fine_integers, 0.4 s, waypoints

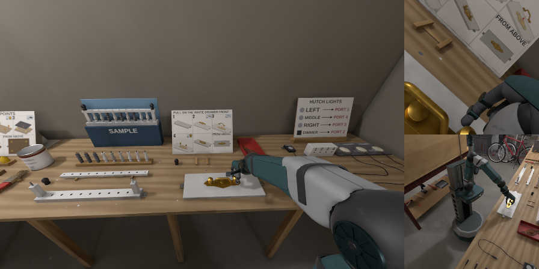R 528 121 904, 0 0 -100, 98 22 0, 17, tips 9 24 125, 21 67 126, 7 45 69. Base. Head 12 31. Camera 28 191 1451, 84 17 -52, 20 -98 0
52773,12131,90443,19620,24533,15,1733,886,2352,12453,2139,6657,12592,678,4512,6880,0,0,0,2014,5434

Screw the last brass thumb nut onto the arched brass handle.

52798,12114,90416,19625,24528,7,0,595,3924,12365,2626,5082,12347,677,4506,6847,8,1,-3,2008,5453
